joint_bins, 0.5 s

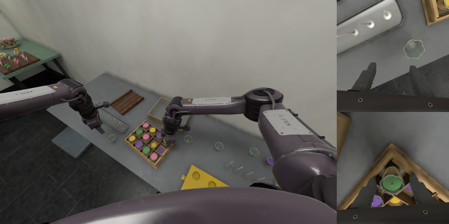R joints 73 27 -102 92 -63 -13 63, 439 -51 904, 1 13 -99, -100 2 -1, 58. L joints 98 42 -126 78 -61 12 -124, 545 312 969, 0 0 -100, -95 -31 0, 58. Torso joints 863. Base. Head -9 52. Camera 132 -10 1568, 61 -10 -79, -15 -99 0

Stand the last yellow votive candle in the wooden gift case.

135 131 130 137 121 132 134 135 129 128 128 129 128 128 128 134 127 128 128 128 128 128
